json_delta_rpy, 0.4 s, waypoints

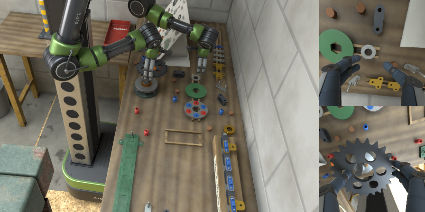R 248 -37 996, 1 -1 -100, -11 -99 1, 90, tips 0 -53 145, 12 53 147, -12 54 147. L 478 154 896, 0 -1 -100, -8 100 -2, 52, tips 0 35 146, 12 -34 147, -12 -34 146. Base. Camera 341 -1113 1894, -2 69 -72, 99 12 8

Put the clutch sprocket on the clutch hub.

{"right": {"position": {"x": -21.5, "y": 29.4, "z": -25.6}, "rotation": {"roll": 0.4, "pitch": 0.4, "yaw": 10.1}, "grip": 0.59, "thumb": {"thumb_x": 0.0, "thumb_y": 26.0, "thumb_z": -1.0}, "index": {"index_x": 0.0, "index_y": -21.9, "index_z": -1.0}, "middle": {"middle_x": 0.0, "middle_y": -22.1, "middle_z": -0.1}}, "left": {"position": {"x": 22.0, "y": 81.2, "z": -4.7}, "rotation": {"roll": 1.0, "pitch": 0.3, "yaw": -36.2}, "thumb": {"thumb_x": 0.0, "thumb_y": -0.4, "thumb_z": 0.1}, "index": {"index_x": 0.0, "index_y": 0.1, "index_z": 0.1}, "middle": {"middle_x": 0.0, "middle_y": 0.1, "middle_z": 0.1}}, "base": {"forward": 0.0, "left": 0.1, "turn_left": 0.0}}
